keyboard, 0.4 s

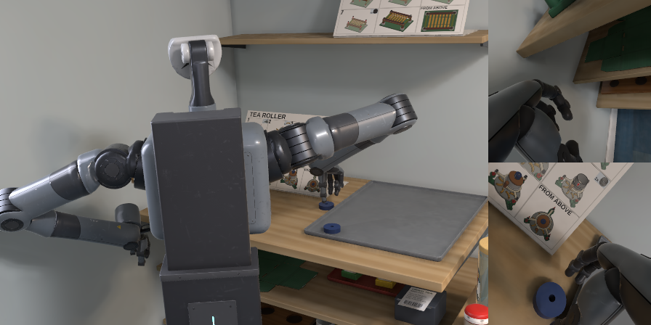R 243 681 1839, -2 100 -1, 50 2 87, 66, tips 17 6 123, 27 88 125, 6 88 125, -13 40 67. L -376 807 1675, 0 100 0, 10 0 -100, 16, tips 18 -24 107, 26 -69 109, 6 -44 75, -13 -40 67. Base. Camera 1530, -2 29 96, 100 7 0

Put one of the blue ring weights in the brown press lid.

R> f2
